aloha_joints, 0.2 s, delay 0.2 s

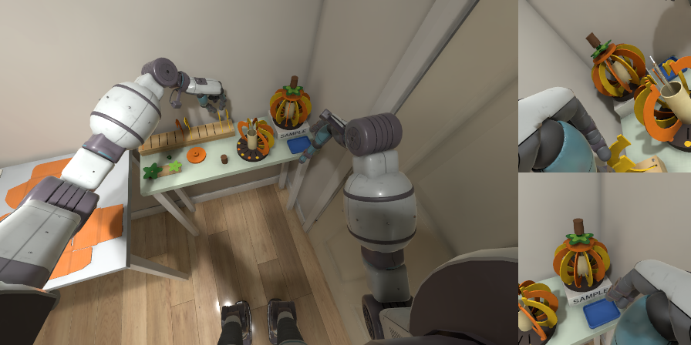R joints 10 13 1 133 15 -93 49, 537 -196 211, 12 46 -88, 88 -46 -12, 119, tips 21 -14 152, 30 130 154, 6 130 155. L joints 52 30 -38 79 74 -60 -49, 790 121 148, 18 -11 -98, -37 91 -17, 0, tips 21 -43 153, 24 -73 154, 9 -54 93. Torso joints 554. Base. Camera 115 -4 758, 51 -3 -86, -6 -100 0
[0.901, 0.518, -0.671, 1.373, 1.283, -1.050, -0.857, 0.00, 0.021, -0.043, 0.153, 0.024, -0.073, 0.154, 0.009, -0.054, 0.093, 0.178, 0.225, 0.010, 2.327, 0.268, -1.619, 0.859, 1.00, 0.021, -0.014, 0.152, 0.030, 0.130, 0.154, 0.006, 0.130, 0.155, 0.554, 0.000, 0.000, 0.000]

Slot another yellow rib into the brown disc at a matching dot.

[0.889, 0.511, -0.674, 1.354, 1.277, -1.033, -0.873, 0.00, 0.021, -0.043, 0.153, 0.024, -0.073, 0.154, 0.009, -0.054, 0.093, 0.178, 0.225, 0.010, 2.327, 0.268, -1.619, 0.859, 1.00, 0.021, -0.014, 0.152, 0.030, 0.130, 0.154, 0.006, 0.130, 0.155, 0.554, 0.000, 0.000, 0.000]
